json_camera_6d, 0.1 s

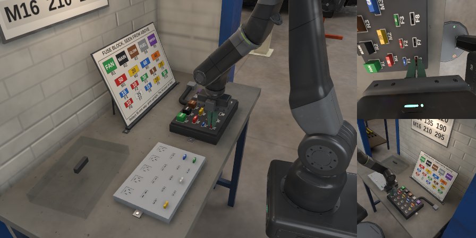R 124 14 1029, 0 81 58, 90 25 -36, 4. Base. Camera 653, -1 -82 -58
{"arm": {"position": [0.124, 0.014, 1.029], "rotation": [0.443, -0.521, 0.730, 0.897, 0.254, -0.362], "gripper": 0.004}, "base": [0.000, 0.000, 0.000]}

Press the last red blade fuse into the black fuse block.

{"arm": {"position": [0.125, 0.021, 1.034], "rotation": [0.443, -0.521, 0.730, 0.897, 0.254, -0.363], "gripper": 0.000}, "base": [0.000, 0.000, 0.000]}
